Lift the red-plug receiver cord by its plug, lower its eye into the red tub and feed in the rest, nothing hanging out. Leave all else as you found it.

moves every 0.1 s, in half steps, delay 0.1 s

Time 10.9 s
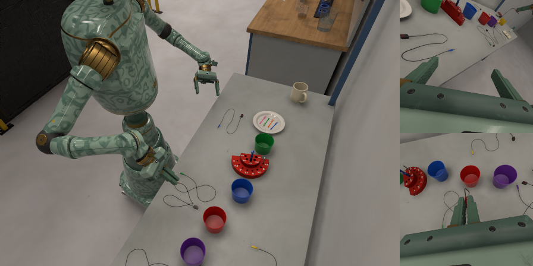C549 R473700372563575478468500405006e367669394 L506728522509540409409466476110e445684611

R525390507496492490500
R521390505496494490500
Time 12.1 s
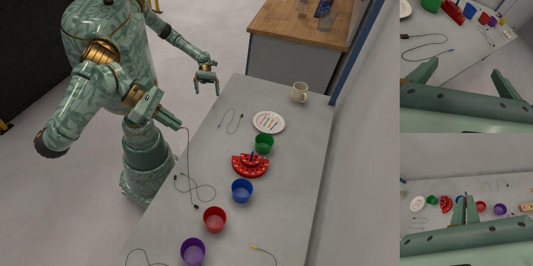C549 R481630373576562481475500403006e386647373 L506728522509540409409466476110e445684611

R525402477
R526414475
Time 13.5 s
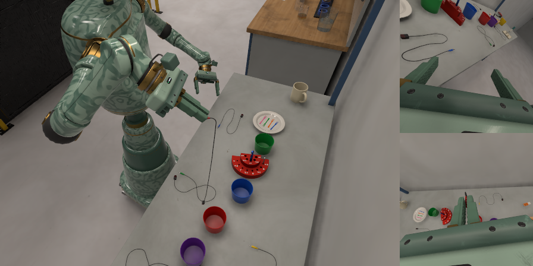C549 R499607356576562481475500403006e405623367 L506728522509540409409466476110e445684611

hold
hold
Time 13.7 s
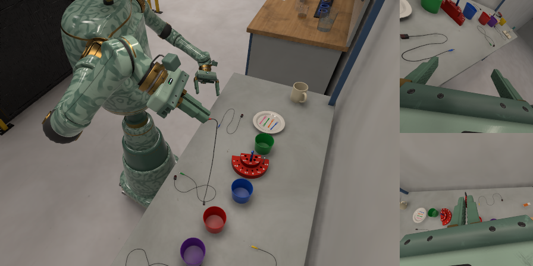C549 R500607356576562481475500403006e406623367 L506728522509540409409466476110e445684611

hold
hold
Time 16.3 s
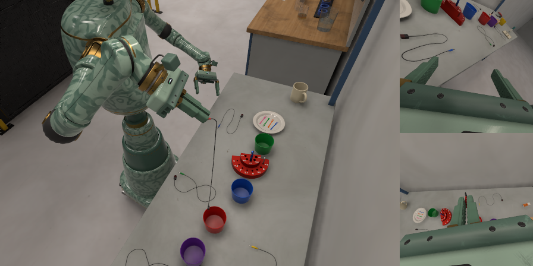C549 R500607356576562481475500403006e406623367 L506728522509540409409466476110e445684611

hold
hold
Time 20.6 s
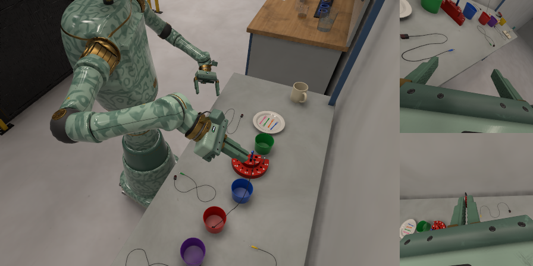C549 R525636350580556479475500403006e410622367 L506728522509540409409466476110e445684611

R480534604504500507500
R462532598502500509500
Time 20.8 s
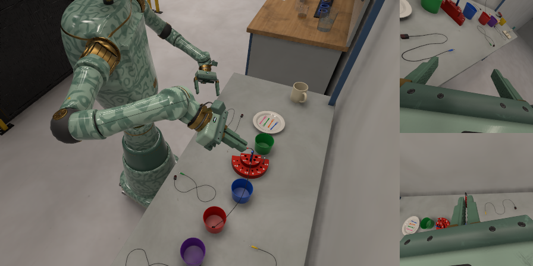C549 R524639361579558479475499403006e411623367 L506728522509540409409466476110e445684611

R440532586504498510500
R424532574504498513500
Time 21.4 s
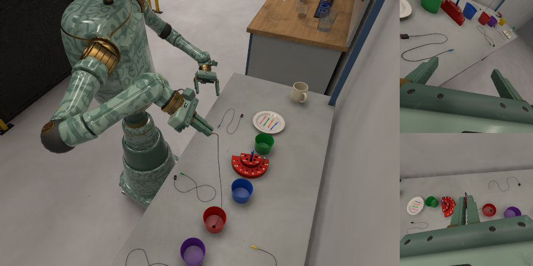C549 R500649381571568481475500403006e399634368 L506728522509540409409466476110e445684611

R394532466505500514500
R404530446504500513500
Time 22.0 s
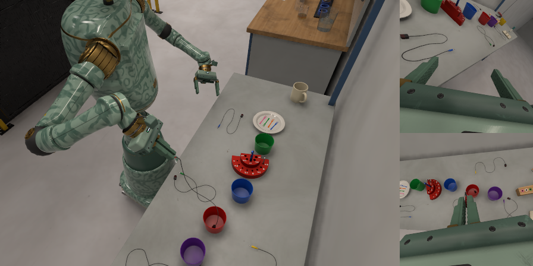C549 R473658364563576484475501403006e376650378 L506728522509540409409466476110e445684611

R505520388e523502490
R527518390497500497500e538488479
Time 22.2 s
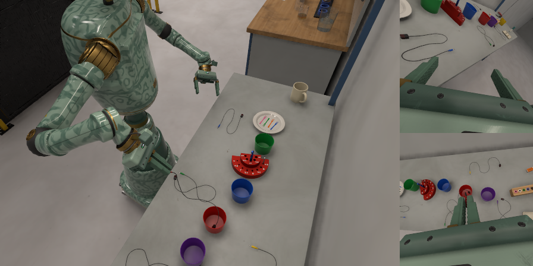C549 R472661352563576485475501403006e375652379 L506728522509540409409466476110e445684611

R554512401497500494500
R574512412496502493500
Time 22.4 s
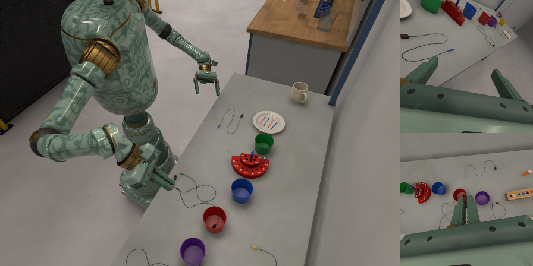C549 R474662344563576485476501403006e379651377 L506728522509540409409466476110e445684611

R593510433495502491500
R606508454495502488500
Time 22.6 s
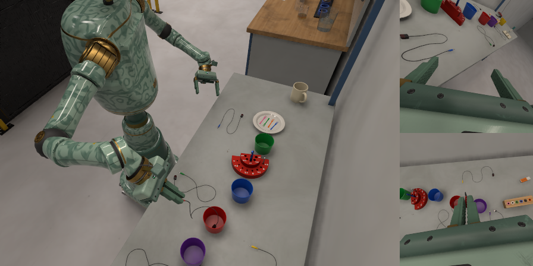C549 R484664332565574484475501403006e386648374 L506728521509540409409466476110e445684611

R614506481495500488500
R614506505495500488500
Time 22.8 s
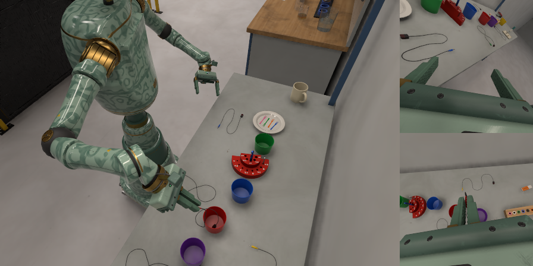C549 R496665328568572483475501403006e394643371 L506728521509540409409466476110e445684611

R607504533496500490500
R596504556498500491500
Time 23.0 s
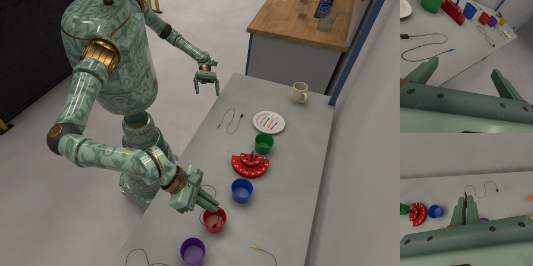C549 R508667330570569482475500403006e401637368 L506728521509540409409466476110e445684611

R579506580499500493500
R561508598
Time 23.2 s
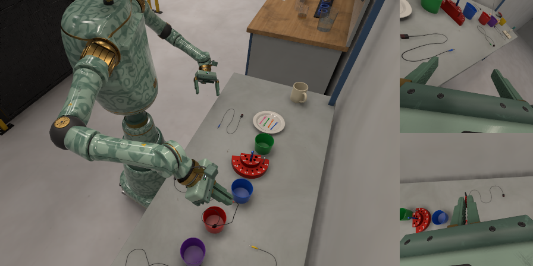C549 R517667336571567482475500403006e407629367 L506728521509540409409466476110e445684611

R532508611
R506508615501500501500
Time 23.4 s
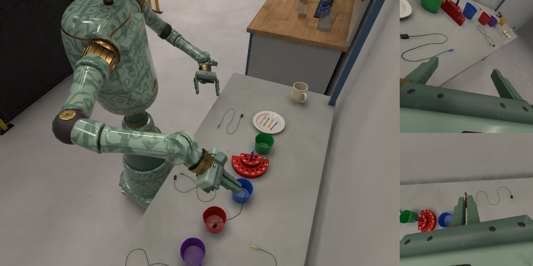C549 R523668347572567481475500403006e411624367 L506728522509540409409466476110e445684611

R474510609503500506500
R448512600502498509500
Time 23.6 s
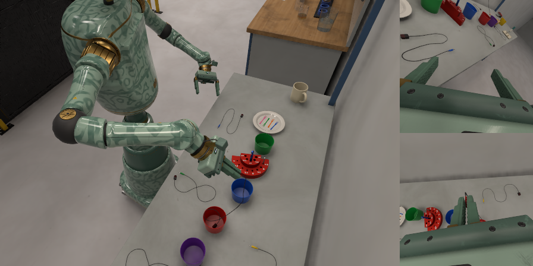C549 R523669356572567481475500403006e412623367 L506729522509540409409466476110e445684611

R422512581504498510500e445578504
R402512553504500513500e431588513
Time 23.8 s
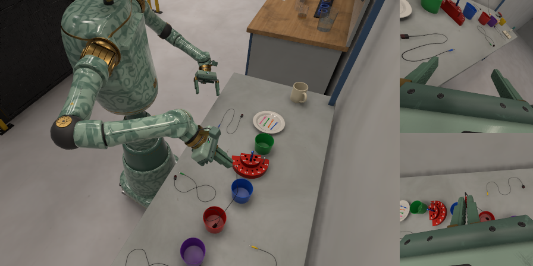C549 R516671369570569482475500403006e408629367 L506728522509540409409466476110e445684611

R390516515504500513500e417588524
R396514488504500513500
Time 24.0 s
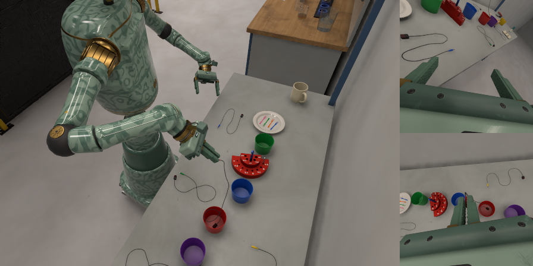C549 R505672373567572483475500403006e400638369 L506728522509540409409466476110e445684611

R432512483
hold
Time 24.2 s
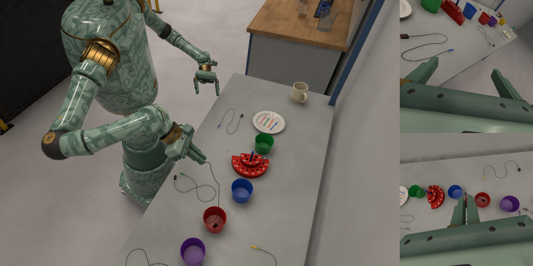C549 R495673371564575483475500403006e392647372 L506728522509540409409466476110e445684611

R497502500
hold
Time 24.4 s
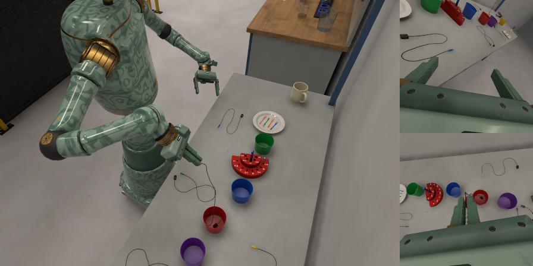C549 R494673371563575483475500403006e389648373 L506728522509540409409467476110e445684611

hold
hold
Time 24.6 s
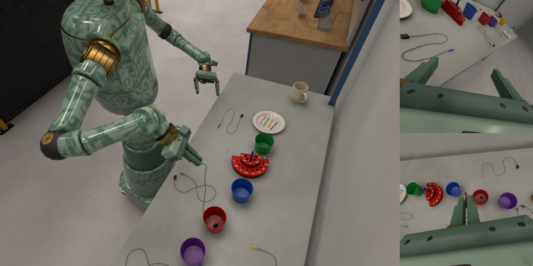C549 R494673371563576483475500403006e389648373 L506728522509540409409466476110e445684611

hold
hold
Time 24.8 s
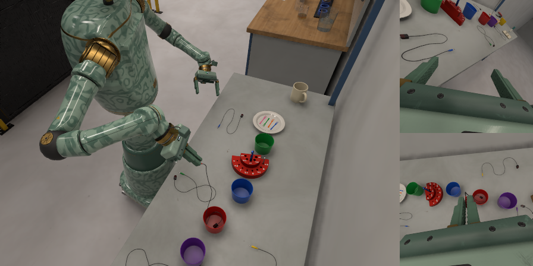C549 R494673371563576483475500403006e389648373 L506728522509540409409466476110e445684611

hold
hold
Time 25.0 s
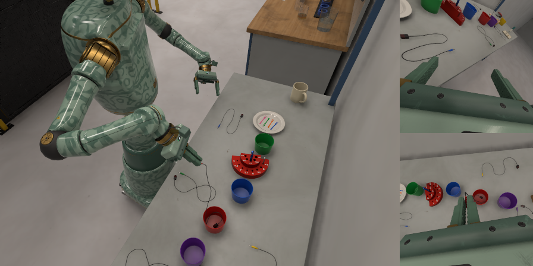C549 R494674371563576484475500403006e389648373 L506728522509540409409466476110e445684611

hold
hold
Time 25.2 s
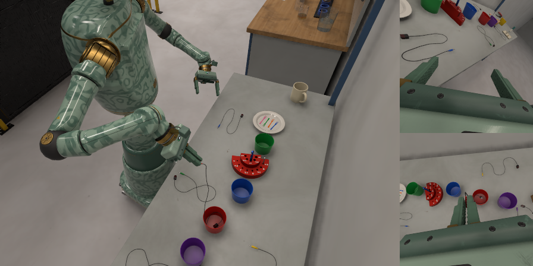C549 R494674371563576484475500403006e389648373 L506728522509540409409466476110e445684611

hold
hold
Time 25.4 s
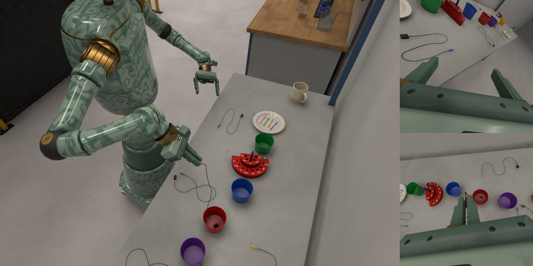C549 R494674371563576484475500403006e389648373 L506728522509540409409466476110e445684611

hold
hold
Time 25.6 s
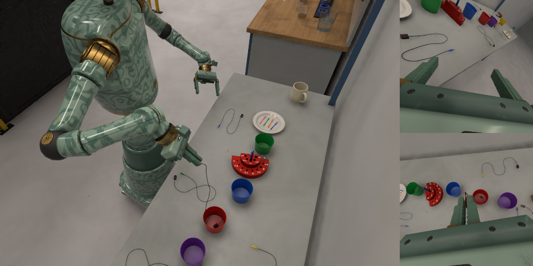C549 R494674371563576484475500403006e389648373 L506728522509540409409466476110e445684611

hold
hold
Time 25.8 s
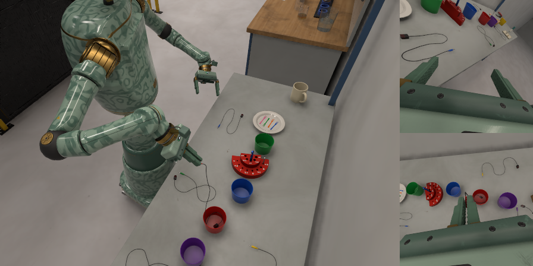C549 R494674371563576484475500403006e389648373 L506728522509540409409466476110e445684611

hold
hold
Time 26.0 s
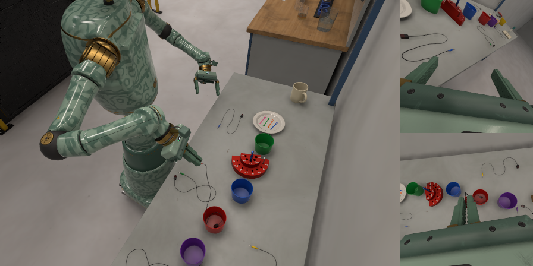C549 R494674371563576484475500403006e389648373 L506728522509540409409466476110e445684611

hold
hold
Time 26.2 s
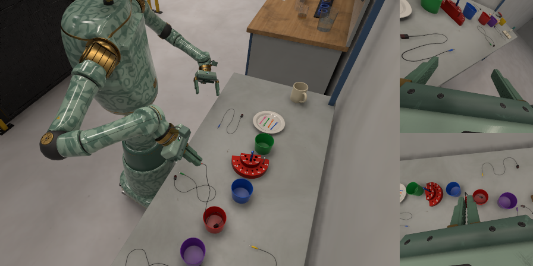C549 R494674371563576484475500403006e389648373 L506728522509540409409466476110e445684611

hold
hold
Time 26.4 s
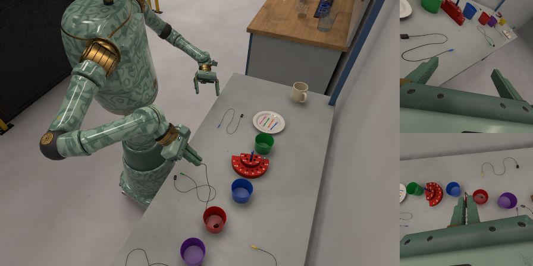C549 R494674371563576484475500403006e389648373 L506728522509540409409466476110e445684611

hold
hold
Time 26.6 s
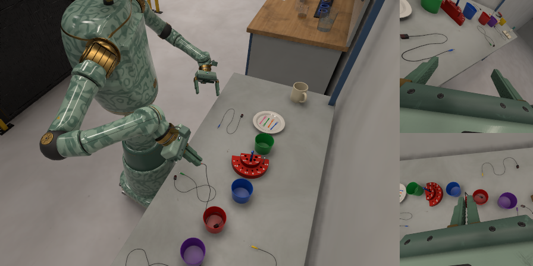C549 R494674371563576484475500403006e389648373 L506728522509540409409466476110e445684611

hold
hold
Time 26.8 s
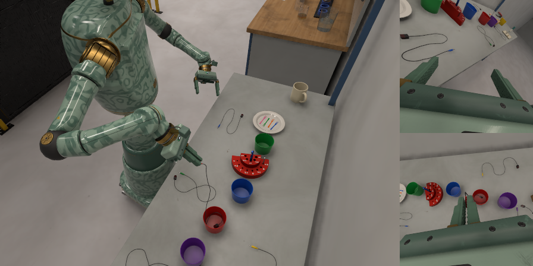C549 R494674371563576484475500403006e389648373 L506728522509540409409466476110e445684611

hold
hold
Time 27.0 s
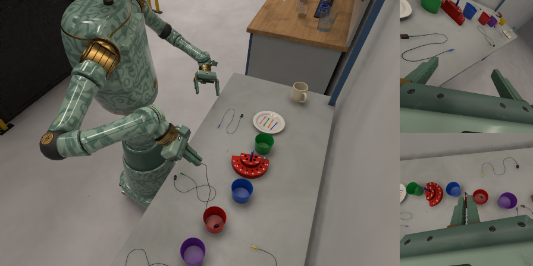C549 R494674371563576484475500403006e389648373 L506728522509540409409466476110e445684611

hold
hold
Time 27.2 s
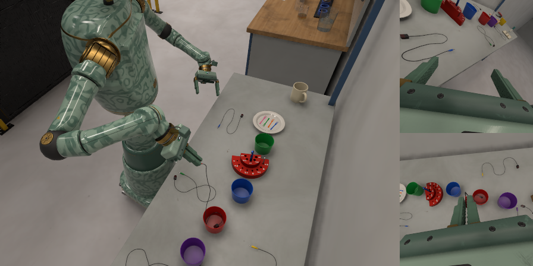C549 R494674371563576484475500403006e389648373 L506728522509540409409466476110e445684611

hold
hold
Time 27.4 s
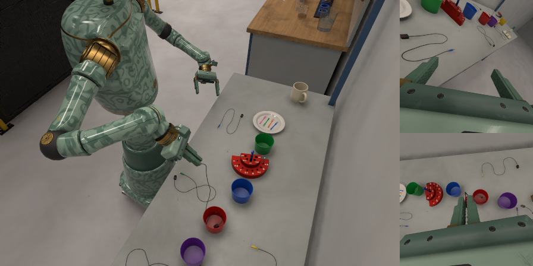C549 R494674371563576484475500403006e389648373 L506728522509540409409466476110e445684611

hold
hold
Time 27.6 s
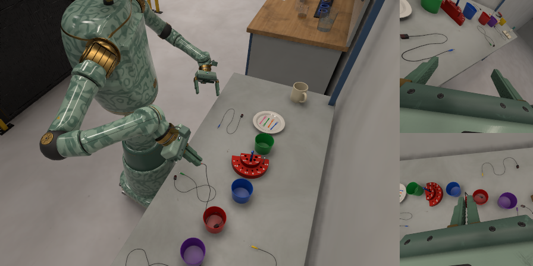C549 R494674371563576484475500403006e389648373 L506728522509540409409466476110e445684611

hold
hold
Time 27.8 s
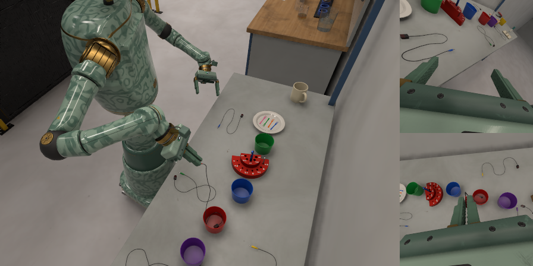C549 R494674371563576484475500403006e389648373 L506728522509540409409466476110e445684611

hold
hold
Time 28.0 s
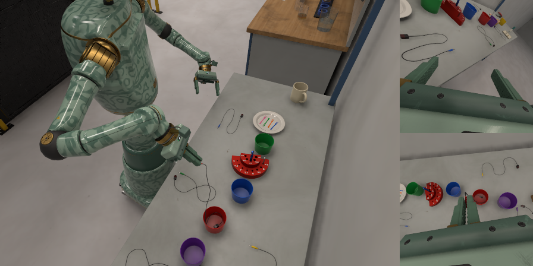C549 R494674371563576484475500403006e389648373 L506728522509540409409466476110e445684611

hold
hold
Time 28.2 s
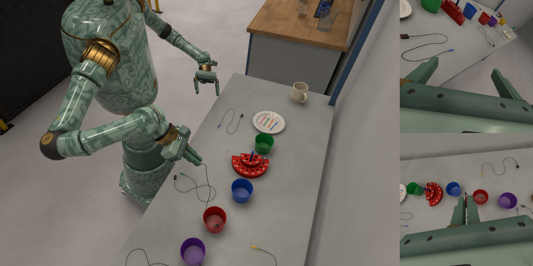C549 R494674371563576484475500403006e389648373 L506728522509540409409466476110e445684611

hold
hold
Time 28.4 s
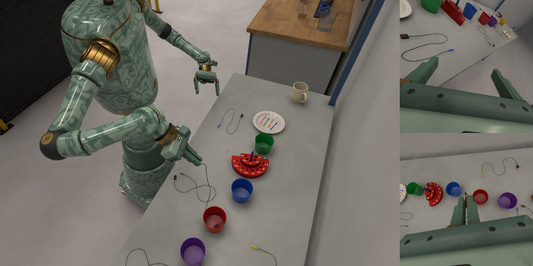C549 R494674371563576484475500403006e389648373 L506728522509540409409466476110e445684611

hold
hold
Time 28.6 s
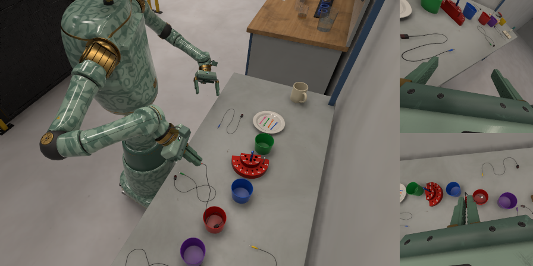C549 R494674371563576484475500403006e389648373 L506728522509540409409466476110e445684611

hold
hold
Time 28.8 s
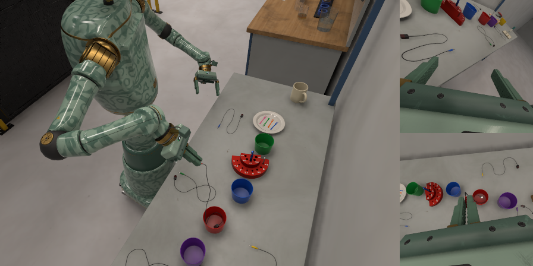C549 R494674371563576484475500403006e389648373 L506728522509540409409466476110e445684611

hold
hold
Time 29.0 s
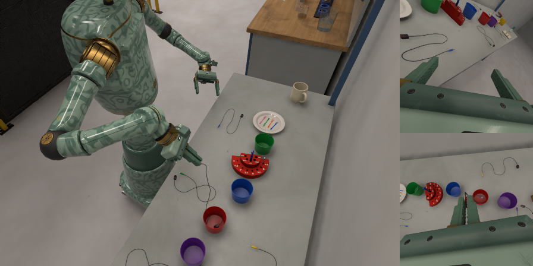C549 R494674371563576484475500403006e389648373 L506728522509540409409466476110e445684611

hold
R475506460500498503500
